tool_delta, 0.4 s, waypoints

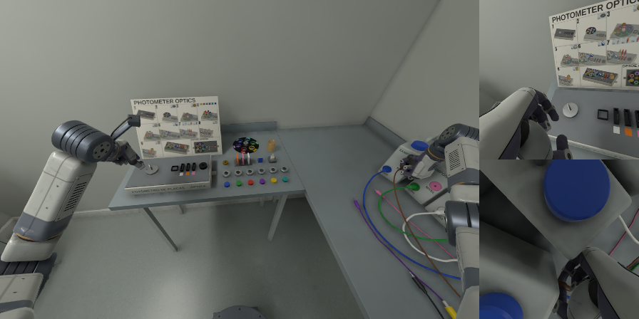R 680 484 477, -15 66 74, 22 75 -63, 0, tips 15 40 104, 18 61 107, 6 45 63, -10 43 56, -22 42 51. L -340 384 396, 22 96 20, 67 0 -75, 13, tips 18 -27 106, 17 -67 108, 6 -43 74, -10 -40 66, -21 -39 60. Base. Head 0 43. Camera 580, 0 68 73, 100 0 0

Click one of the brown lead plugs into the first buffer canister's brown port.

R506497500518498503500t506523483i507469473m500499501r500500500l501499500 L501500500500500500501t500501500i500500500m500500500r500499500l500500500 B500500500
